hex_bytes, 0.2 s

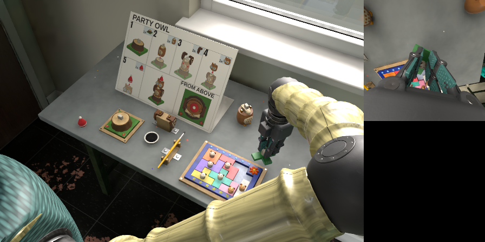R 265 840 606, 1 100 0, 45 -1 -89, 16. Base. Camera 1709, 0 76 65, 100 0 0

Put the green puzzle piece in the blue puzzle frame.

6427CB8178027FE430FFF800800800
